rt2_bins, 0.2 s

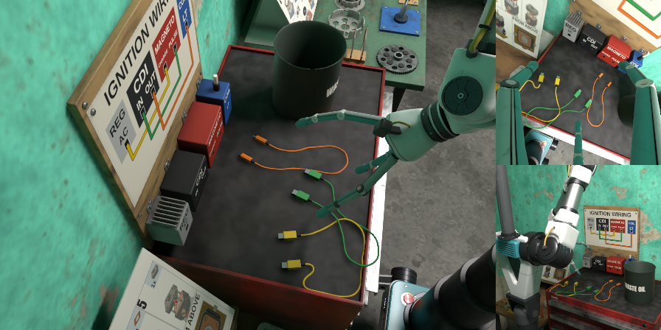R 449 35 203, 64 6 -76, 6 -100 -3, 175, tips 0 -96 200, 83 48 200, -83 48 200. Camera 457 484 857, 17 -53 -83, -96 -29 -1

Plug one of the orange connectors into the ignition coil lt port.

0 132 126 124 127 120 128 0 128 128 128 128 128 128 128 128 128
